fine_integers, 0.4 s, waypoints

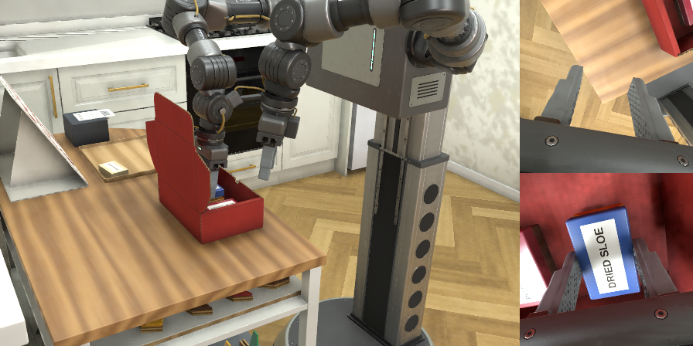R 514 -65 44, 12 0 -99, -5 -100 0, 49. L 522 205 202, 10 -11 -99, -69 -72 1, 45. Base. Camera 1123 1066 657, -51 -76 -41, -83 56 1
51394,-6506,4426,31344,-785,1857,4890,52193,20509,20204,28515,-11401,2006,4502,0,0,0

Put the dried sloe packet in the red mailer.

51397,-6495,3819,31348,-793,1866,6353,52191,20496,20196,28516,-11401,2003,4502,0,0,-1
